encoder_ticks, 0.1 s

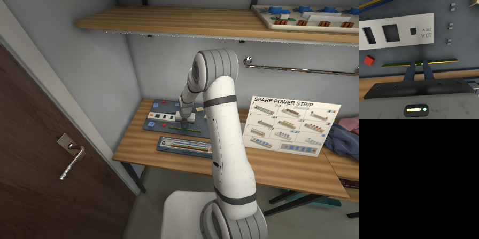R joints -16 40 107 0 32 24, 561 141 34, 1 0 -100, -14 -99 0, 21. Torso joints 456. Base. Camera 3 153 726, 67 2 -74, 4 -100 0
1868,2505,3267,2044,2418,2320,21,456,0,0,2048

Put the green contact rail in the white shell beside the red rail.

1868,2505,3266,2044,2418,2320,0,456,0,0,2048
